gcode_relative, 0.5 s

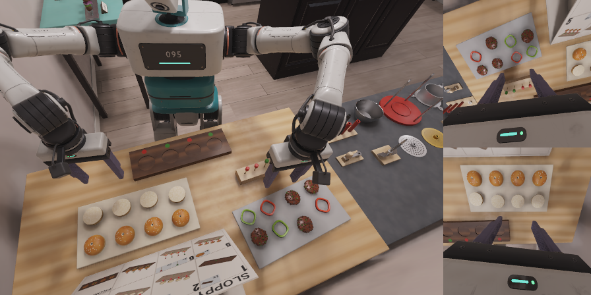R 498 -196 176, 0 0 -100, 11 -99 0, 83. L 540 299 195, -1 0 -100, 16 -99 0, 70. Base. Camera 774 89 736, -54 8 -84, 7 100 5

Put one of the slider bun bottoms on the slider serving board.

T1 G91 G1 X50.8 Y-61.0 Z-78.6 A0.3 B-0.1 C4.1 S73.7
T2 G91 G1 X55.2 Y71.9 Z-73.9 A-0.1 B0.3 C6.7 S70.3
